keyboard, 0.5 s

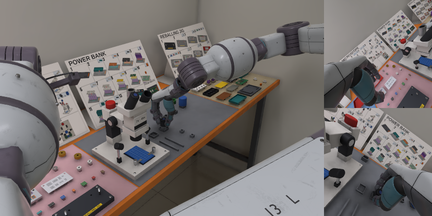R -4 563 952, 0 100 0, -75 0 66, 19, tips 22 38 153, 30 76 154, 6 77 154. L -297 384 565, 0 100 0, 49 0 -87, 42, tips 21 -27 153, 30 -89 155, 6 -89 154. Base. Camera 608, -1 47 88, 100 2 0

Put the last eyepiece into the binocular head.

R> r40 x15
